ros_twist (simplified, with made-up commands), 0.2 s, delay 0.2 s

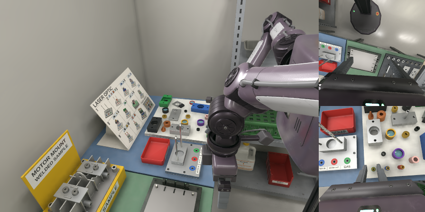R 316 -363 59, 49 -9 -87, -17 -99 0, 28. L 323 130 303, 0 0 -100, 0 100 0, 110. Base. Camera 387 491 782, 15 -82 -56, -99 -12 -9

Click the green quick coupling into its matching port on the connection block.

right_twist: {linear: {x: -0.001, y: -0.008, z: -0.073}, angular: {x: 0.00, y: 0.00, z: 0.00}}
right_gripper: {position: 0.028}
left_twist: {linear: {x: 0.000, y: 0.000, z: 0.000}, angular: {x: 0.00, y: 0.00, z: 0.00}}
left_gripper: {position: 0.110}
cmd_vel: {linear: {x: 0.000, y: 0.000}, angular: {z: 0.00}}
